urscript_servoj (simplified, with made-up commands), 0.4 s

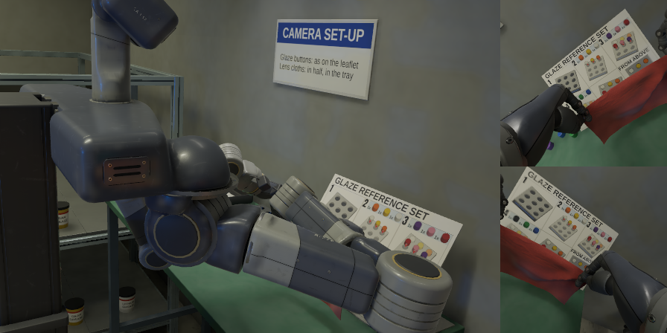R joints 45 81 -91 123 31 -81 84, 482 -109 182, 25 8 -96, 97 -5 25, 0, tips 10 64 117, 22 41 122, 5 75 124, -10 43 56, -22 42 51. L joints 17 32 -41 121 2 -96 28, 492 95 185, 25 -8 -97, -97 4 -25, 0, tips 12 -51 119, 21 -39 121, 5 -60 124, -10 -43 56, -22 -42 51. Torso joints 606. Base. Camera -183 -779 627, 52 82 -26, 85 -52 6
right: servoj([0.7778, 1.4058, -1.5898, 2.1516, 0.5450, -1.4224, 1.4736])
right: rq_move(255)
right: set_thumb([0.010, 0.064, 0.117])
right: set_index([0.022, 0.041, 0.122])
right: set_middle([0.005, 0.075, 0.124])
right: set_ring([-0.010, 0.043, 0.056])
right: set_little([-0.022, 0.042, 0.051])
left: servoj([0.2975, 0.5505, -0.7140, 2.1088, 0.0429, -1.6679, 0.4970])
left: rq_move(255)
left: set_thumb([0.012, -0.051, 0.119])
left: set_index([0.021, -0.039, 0.121])
left: set_middle([0.005, -0.060, 0.124])
left: set_ring([-0.010, -0.043, 0.056])
left: set_little([-0.022, -0.042, 0.051])
set_torso([0.606])
set_base([0.000, 0.000, 0.0000])

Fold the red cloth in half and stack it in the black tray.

right: servoj([0.7651, 1.4069, -1.5889, 2.1452, 0.5452, -1.4285, 1.4762])
right: rq_move(254)
right: set_thumb([0.020, 0.088, 0.099])
right: set_index([0.016, 0.026, 0.113])
right: set_middle([0.005, 0.061, 0.119])
right: set_little([-0.021, 0.041, 0.051])
left: servoj([0.3057, 0.5466, -0.7102, 2.1084, 0.0495, -1.6619, 0.4898])
left: set_thumb([0.021, -0.077, 0.101])
left: set_index([0.016, -0.028, 0.114])
left: set_middle([0.005, -0.042, 0.115])
left: set_ring([-0.010, -0.042, 0.056])
left: set_little([-0.021, -0.041, 0.051])
set_base([0.003, 0.016, 0.0057])
